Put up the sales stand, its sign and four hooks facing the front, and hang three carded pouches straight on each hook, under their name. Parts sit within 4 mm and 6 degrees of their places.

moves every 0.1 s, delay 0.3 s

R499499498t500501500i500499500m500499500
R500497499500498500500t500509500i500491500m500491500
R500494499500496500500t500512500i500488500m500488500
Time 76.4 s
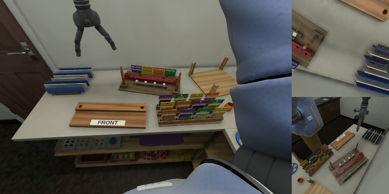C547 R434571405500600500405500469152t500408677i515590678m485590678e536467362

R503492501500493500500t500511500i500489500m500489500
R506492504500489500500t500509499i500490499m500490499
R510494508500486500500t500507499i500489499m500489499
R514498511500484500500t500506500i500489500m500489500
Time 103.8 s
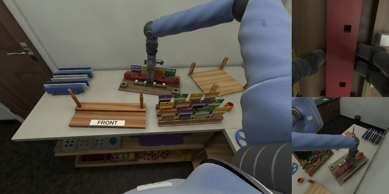C547 R510647439500600501481501402044t500466677i515532678m485532678e593520381

Rt500508498i500495499m500495499
Rt500516495i500488497m500489497
Rt500524492i500483495m500484495
Rm500483495
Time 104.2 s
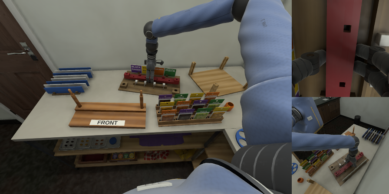C547 R510647438500600502481502402041t500467677i515531678m485531678e593520381

R499492499t500517494i500486496m500486496
R499483499t500515496i500487497m500487497
R496475496t500516495i500486496m500486496
R491471490500499500500i500487497m500487497
R484470482500498500500t500518494i500486496m500486496
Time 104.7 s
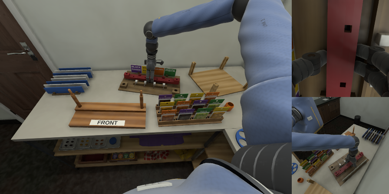C547 R510647438500600502481502402037t500470676i515530678m485530678e593520381

R476471474500498499500t500520493i500484495m500484495
R469471469500498500500t500522492i500482495m500482495e486483499
R467472466500498500500
R467472465499498500500
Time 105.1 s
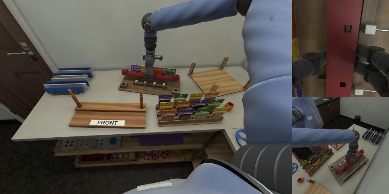C547 R506636434500600502482502402038t500470676i515530678m485530678e594514379

R466472464499498500500
R466472464e477476497
R467472464499498500500e473466493
R467471463e475473494
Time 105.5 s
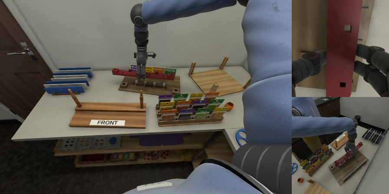C547 R492624421500600502485502401037t500470676i515530678m485530678e588506379

R468472463500499500500e478482496
R467473463500498500500e477485497
R467472463499498500500e475482495
R466474463499498500500e471471488
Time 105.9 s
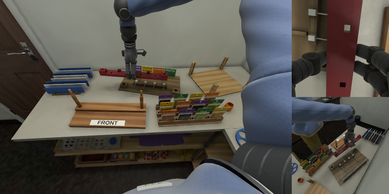C547 R478612405500600502487502401037t500470676i515530678m485530678e578494376

R466476462499498500500e469471487
R465480461499498500500e470481492
R465486462499498500500e471491496
R469496467500497500500e472498499
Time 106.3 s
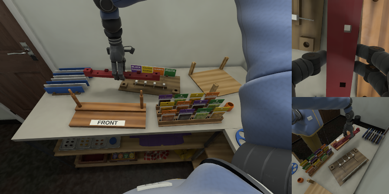C547 R463601389500600502490502401037t500470676i515530678m485530678e566483373

R474506472500497500500e475504502
R482512481499497501500e482509505
R491516490
R498513497
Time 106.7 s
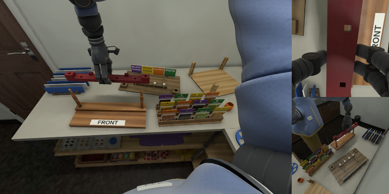C547 R449596374501600502494502400037t500470676i515530678m485530678e552477370

hold
hold
hold
hold
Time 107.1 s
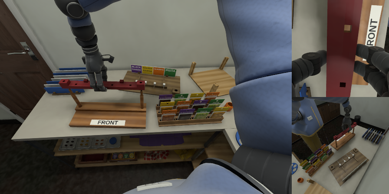C547 R444602369500600501496501400037t500470676i515530678m485530678e547480372

R500503498
R501506498
R501507498
R500506498
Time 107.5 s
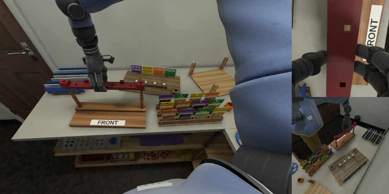C547 R444602369500600501496501400037t500470676i515530678m485530678e547481372

R499506498
R499506498
R499508498
R499510499
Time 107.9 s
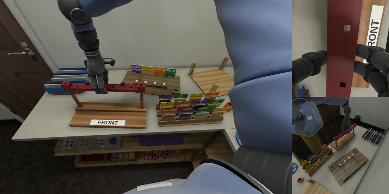C547 R444606369500600501496501400037t500470676i515530678m485530678e547483373

R499511499
R499511499e496507503
R500511498e496506503
R500509498
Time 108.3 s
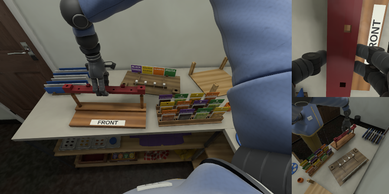C547 R444610369500600501496501400037t500470676i515530678m485530678e546486375

R500505498
hold
hold
hold
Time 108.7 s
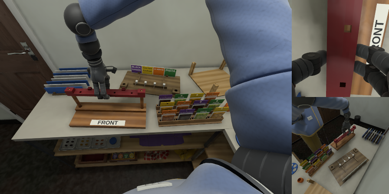C547 R444616369500600501496501400037t500470676i515530678m485530678e544488376

R499500499t500511497i500491498m500491498
Rt500499500i500499500m500499500
Rt500498500i500501500m500501500
Rt500498500i500503500m500503500
Rt500498500i500504500m500504500
Rt500495500i500506500m500506500
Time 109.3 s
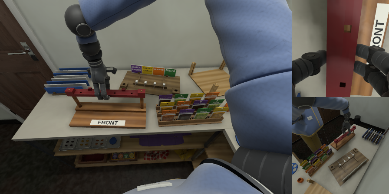C547 R444616369500600501496501400038t500469676i515530678m485530678e544489377

Rt500495500i500504500m500504500
hold
hold
hold
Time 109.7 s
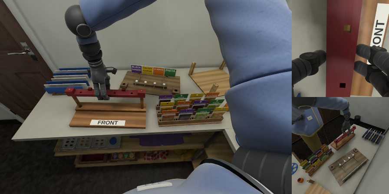C547 R444617369500600501496501400046t500466677i515534678m485534678e544489377

R499493499
R499484499
R500478500
R502476502
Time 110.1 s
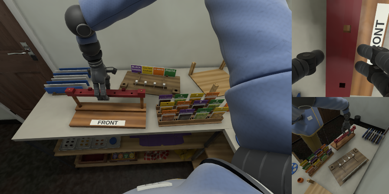C547 R444616369500600501496501400052t500462677i515536678m485536678e544489377

R505479510500501499500
R510486520500502499500e513495497
R517495530500503500500e519500500
R522502539500503500500e522506503
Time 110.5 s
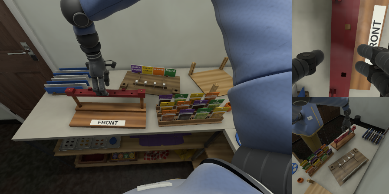C547 R445607370500600501496501400052t500462677i515536678m485536678e547485375

R525508542500503500500e522511506
R526514542501503500500e520514507
R526517541501503500500e518515507
R526520540501502499500e516517507
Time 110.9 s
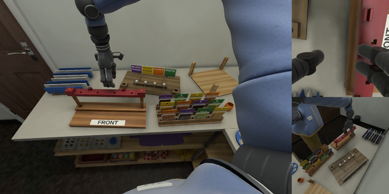C547 R453606385500600501492501400052t500462677i515536678m485536678e555484374

R526522540501502499500e514517507
R525523539501503500500
R525523539501503500500
R525524538501502500500
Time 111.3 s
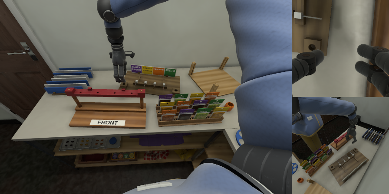C547 R465615403500600500488501401052t500462677i515536678m485536678e563490377

R522524535501502500500
R518524530501503499500e502518507
R511522521e498515506
R504519509501502500500e500519507
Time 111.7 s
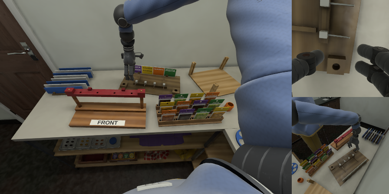C547 R477626421500600500484500401052t500462677i515536678m485536678e569498379

R501514501e503519506
Re501512504
hold
hold
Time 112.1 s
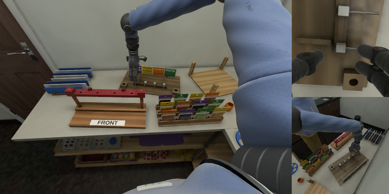C547 R481636429501600500481500402052t500462677i515536678m485536678e570505382

hold
hold
R500507499t500504500i500495500m500496500
R500515499t500507500i500494500m500494500
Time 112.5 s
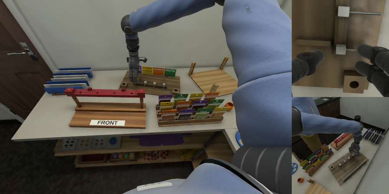C547 R481637429501600501481501402052t500462677i515536678m485536678e570507383

R500518500t500506499i500495499m500496499
R500516500t500502500i500497500m500498500
R500508499t500505500i500495500m500495500
R500501498m500496500
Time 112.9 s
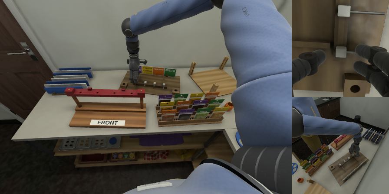C547 R481641429501600501481501402043t500466677i515532678m485533678e570509384

Ri500496500m500496500
Rt500505499i500496499m500496499
Rt500503500i500497500m500498500
Rt500504500i500495500m500496500
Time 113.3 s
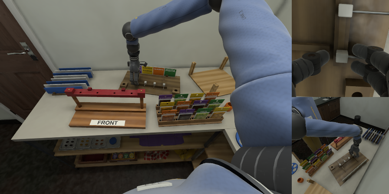C547 R482645429501600501481501402034t500471676i515528678m485528678e570512384

Rt500503501m500497501
Rt500504500i500496500m500496500
Rt500504500i500495500m500496500
Rt500505500m500495500
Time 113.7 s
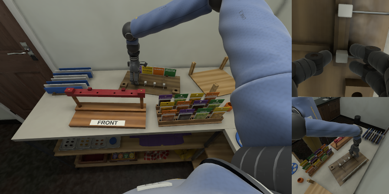C547 R482645429501600501481501402026t500476676i515523678m485525678e570512384

Rt500504500i500495500
Rt500504500i500495500m500496500
Rt500499500i500501500m500495500
Rt500499500i500501500m500495500
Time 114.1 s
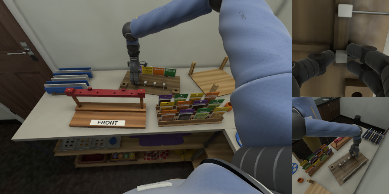C547 R482645429501600501481501402017t500480676i515519678m485520678e570512384

Rm500495500
Rm500495500
Rm500495500
Rm500494500
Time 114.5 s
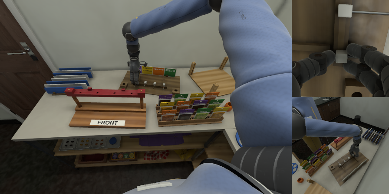C547 R482645429501600501481501402015t500480677i515519679m485516678e570512385

Rt500502499i500498499m500498499
Rt500507498i500494498m500495497
Rt500511496i500491497m500492496
Rt500508497i500493498m500493497
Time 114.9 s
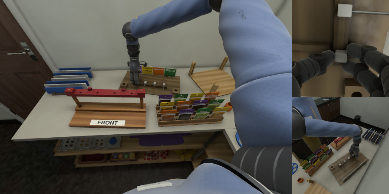C547 R482645429501600501481501402014t500480677i515519679m485513679e570512385

R500497499m500492497
R500488499
R498479498i500493498
R494473494501499500500t500506498m500498499e497486496
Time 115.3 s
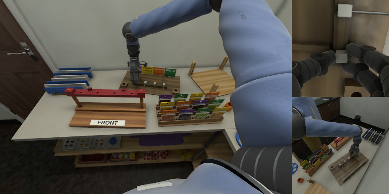C547 R482645429501600501481501402010t500483676i515518678m485513678e570512384

R489472490501498500500t500506498i500492497m500502501e493485496
R480472482500498500500i500491497e488485496
R471472475500498500500t500506498m500501501
R466474470500498499500
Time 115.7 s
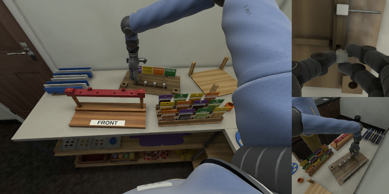C547 R480636428500600502482502402007t500483676i515518678m485507676e570508383

R463473469499498499500
R462474467499498500500
R463475466500498500500t500507498i500490497e475485495
R463475466500498500500i500490496
